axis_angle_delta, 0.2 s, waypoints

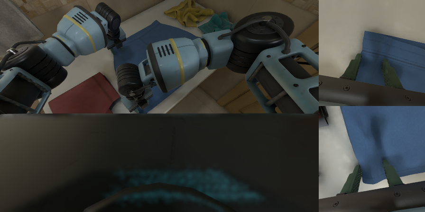R 357 82 794, 1 0 -100, 65 -76 1, 47. L 712 247 797, 27 22 -94, 64 -76 0, 45. Base. Head 0 69. Camera 179 0 1256, 36 0 -93, 0 -100 0

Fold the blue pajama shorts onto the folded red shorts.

right position: 0.3 -0.3 -0.3; rotation: 0.66 0.75 -0.02 0.7; gripper: 3.9
left position: 0.2 -0.2 -0.4; rotation: 0.04 0.98 0.20 0.5; gripper: 3.6
base: 0.0 0.0 0.0
head: 0.0 -0.1
